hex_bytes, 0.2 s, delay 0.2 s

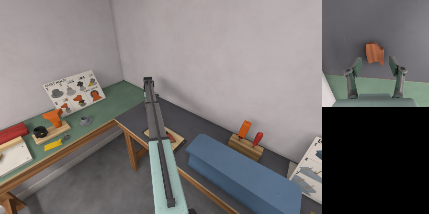R -106 767 1085, 0 100 0, -53 0 -85, 70. Base. Camera 822, 0 60 80, 100 0 0

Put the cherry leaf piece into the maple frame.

8067FD87D800800800441800800800
